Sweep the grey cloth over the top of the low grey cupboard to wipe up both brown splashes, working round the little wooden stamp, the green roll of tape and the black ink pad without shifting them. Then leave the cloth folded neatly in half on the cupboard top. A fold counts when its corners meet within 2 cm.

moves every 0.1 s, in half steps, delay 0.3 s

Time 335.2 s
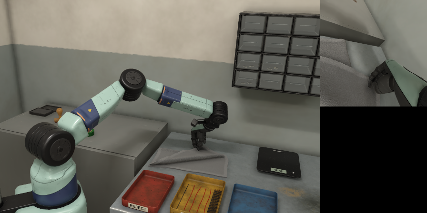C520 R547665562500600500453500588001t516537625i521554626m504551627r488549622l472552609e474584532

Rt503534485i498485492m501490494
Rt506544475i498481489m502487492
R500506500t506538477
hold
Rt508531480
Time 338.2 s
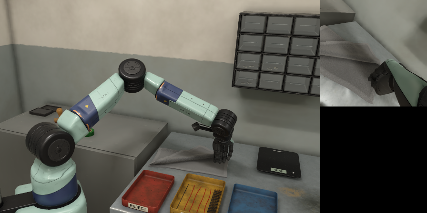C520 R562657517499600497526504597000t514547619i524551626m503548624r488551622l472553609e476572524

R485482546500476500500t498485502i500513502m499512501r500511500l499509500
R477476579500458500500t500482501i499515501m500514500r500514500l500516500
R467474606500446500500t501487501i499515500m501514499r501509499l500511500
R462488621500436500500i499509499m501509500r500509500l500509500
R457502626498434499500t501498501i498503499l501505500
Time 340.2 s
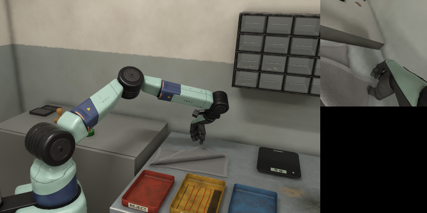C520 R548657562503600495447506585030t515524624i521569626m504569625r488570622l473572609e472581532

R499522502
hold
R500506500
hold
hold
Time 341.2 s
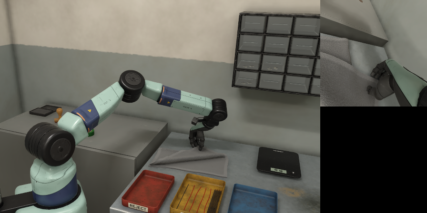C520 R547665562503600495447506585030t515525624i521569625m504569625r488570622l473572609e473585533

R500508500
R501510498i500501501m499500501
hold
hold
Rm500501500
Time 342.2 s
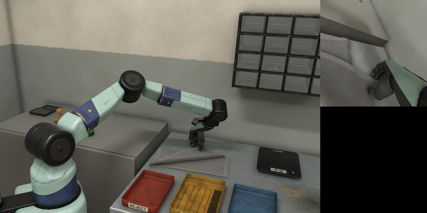C520 R547665563503600496447505585030t515524624i521568625m504569625r488570622l473572609e473586533

Rt500504500i500495500m500495500r500495500l500495500
Rt500504500i500494500m500495500r500495500l500494500
Rt500504500i500494500m500495500r500495500l500494500
Rt500505500i500494500m500495500r500495500l500494500
Rt500505500i500493500m500495500r500494500l500494500
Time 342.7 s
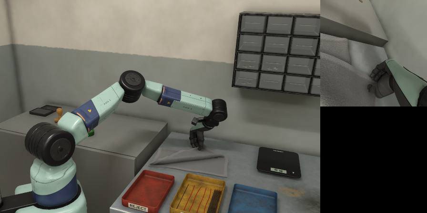C520 R547665563503600496447505585017t515530624i521563626m504560625r488561622l472563609e473586533

Rt500505500i500493500m500494500r500494500l500494500
R501508498t500506500i500492499m500494500r500494500l500494500
Rt500508499i500491498m500494499r500494500l501495500
Rt501511497i499493498m501496498
Rt503527489i498484493m501492495
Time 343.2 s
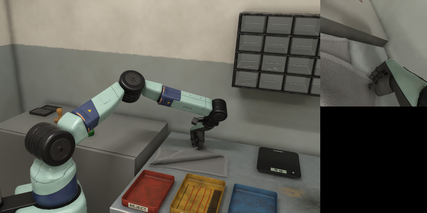C520 R547665563503600496447505585006t515533625i521556627m504553626r487552622l472553610e473586533

Rt505541479i497477489m501488493
Rt507544475i497475487m501486493
hold
Rt507543475
hold
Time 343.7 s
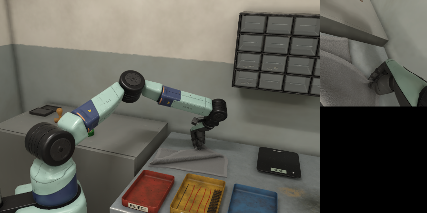C520 R547665562503600495447506585000t514537625i522551626m502550625r487547622l473549610e473586533

hold
R501496494501502503500
R503484488501506503500
R507468481502510501500
R507458479502512501500m500486492
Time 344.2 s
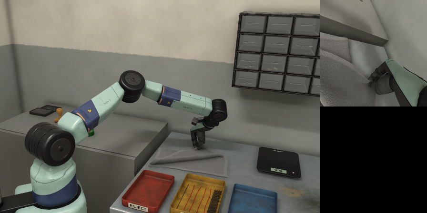C520 R547665562503600495447506585000t515537624i522551626m505551626r487547622l473549610e473586533

R508454477502512501500
R507460479502512501500
R504474486
R503488495
hold
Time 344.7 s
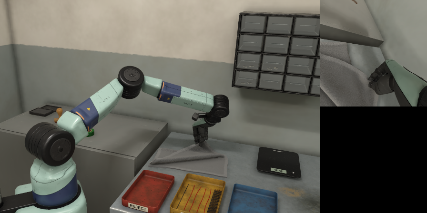C520 R549657558502600497454504589000t514537624i522551626m504551626r487547622l473549610e473581532

hold
hold
R503494488500508500500
R506484477500516500500
R513472458500528500500
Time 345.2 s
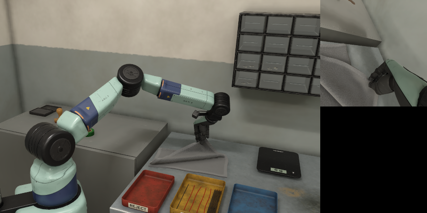C520 R549655557502600497456504590000t514537624i522551626m504551626r487547622l473549610e472579531

R517466448500536500500
R521466439500542500500
R522468438500542500500
R523476431500542500500
R524484423500542500500
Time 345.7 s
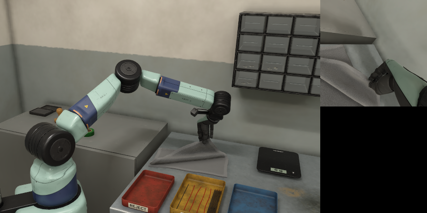C520 R552650549501600497474503597000t514537624i522551626m504551626r487547622l473549610e471574530

R525500421498542499500i497475487
R525512421498540499500
R524536423500534500500
R524552423500526500500
R519554440500518500500
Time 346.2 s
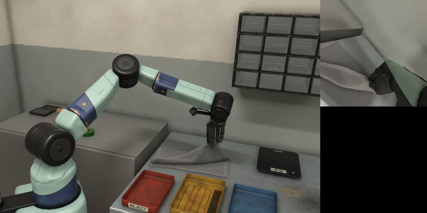C520 R558646532500600497509503600000t513537624i521551626m504551626r487547622l473549610e470569527

R513540462500512500500
R506524483
R503510493
hold
hold
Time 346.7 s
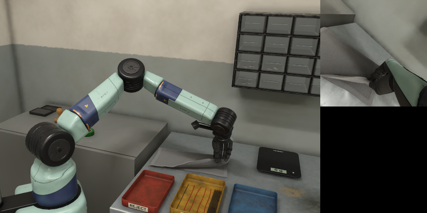C520 R562656518499600497526503597000t513537624i521551626m504551626r487547622l473549610e475572524

hold
hold
R501512498
R500524496
R500530496
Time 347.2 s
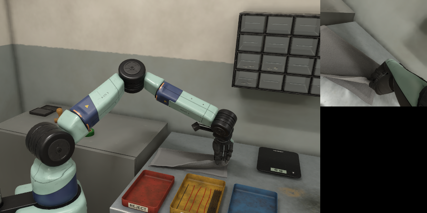C520 R562657518499600497526503597000t513537624i521551626m504551626r487547622l473549610e476573524

R501526498
R501518498
hold
hold
hold
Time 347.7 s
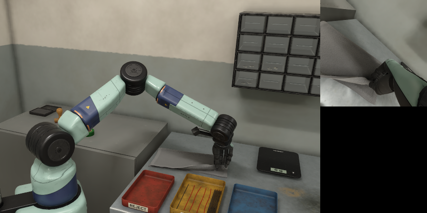C520 R562662517499600497526503596000t513537624i521551626m504551626r487547622l473549610e477575524

Rt507538479i497478489m501488493r500502500l499502500
Rt504519492i499495497m500500497r500508500l498510501
Rt502495499i499513500m500512499r499517500l498517501
Rt502486500i499513499m501516500r500519500l500516500
Rt502483501i499517499m501516500r500513500
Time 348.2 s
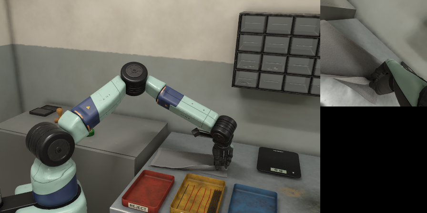C520 R562662517499600497526503597000t513538624i522551626m504552626r487548622l472550610e477575524

Rt501488501i500511500m500508500r501507500l501507499
Rt500497500i500505500m500502500l501505499
hold
Ri500499500
hold
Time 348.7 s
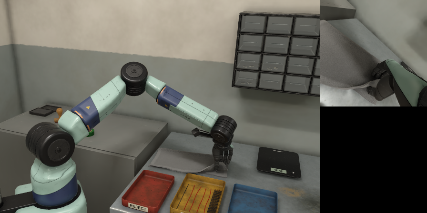C520 R562662517499600497526503597032t515523624i521571625m504570625r488569622l472570610e477575524

hold
R500486500t500499500m500501500r500501500l500501500
R499472502i500501500
R497452503
R489442504500496500500
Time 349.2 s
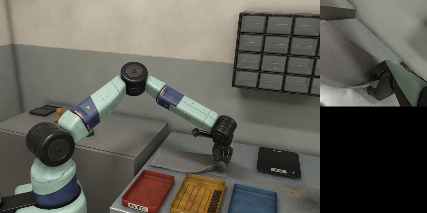C520 R562662517499600497526503596031t515524624i521570625m504570625r488570622l472572609e477575524

R471442511500480500500
R447454520502458501500
R422470530504440500500
R407482534506428501500
R399496537504424502500
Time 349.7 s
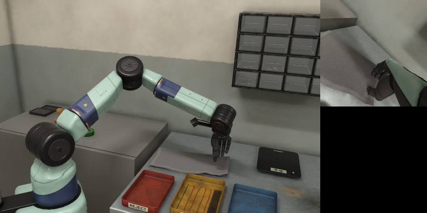C520 R559651518500600497519503598033t515523624i521571625m504571625r488571622l472573609e474570524

R398504535502422501500
R398510530502422501500
R399514528501420503500
R397516527499420502500
R396518529499420502500
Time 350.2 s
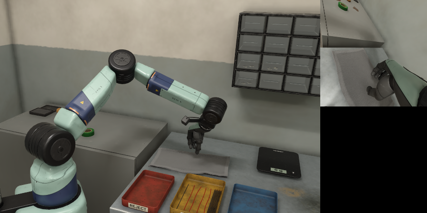C520 R537648526501600500462500592033t515523624i521571625m504571625r488571622l472573609e466564526

R396516529499422502500e439488527
R401516529499424502500
R422512521499440502500
R447510515499458502500
R472506507
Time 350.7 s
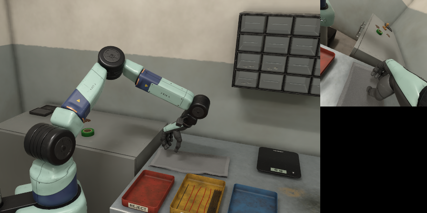C520 R513652533500600500414500551033t515523624i521571625m504571625r488571622l472573609e455562533

R488502503500492500500
hold
hold
R505518503
R510534502499500497500
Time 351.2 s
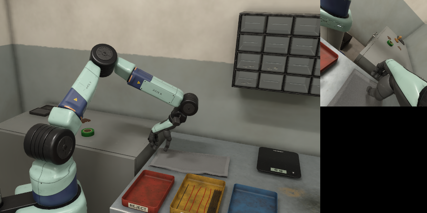C520 R504653535500600500404500528033t515523624i521571625m504571625r488571622l472573609e446561536

R512548503499498497500
R510546502499498497500
R505538503
R502526501
R500514500
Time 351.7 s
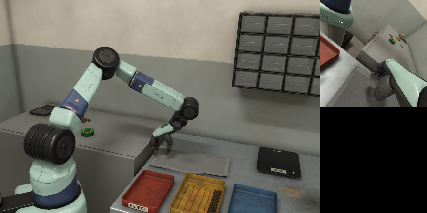C520 R505660536501600500404501528033t515523624i521571625m504571625r488571622l472573609e448564537

hold
R500502500
Rt500502500i500499500m500499500r500495500l500495500
Rt500507499i500497499m500498499
Rt501511498i500495499m500497499
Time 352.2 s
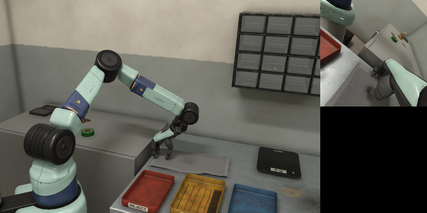C520 R506664536501600500404501528032t515523624i521571625m504570625r488571622l472573609e450567538

Rt501508499l500498500
R500504500t500503499i500498500r500498500
Rt500499501m500499501l500498500
R500504500t500497501i500500501r500498500
Rt500497501i500501501m500500501l500498500
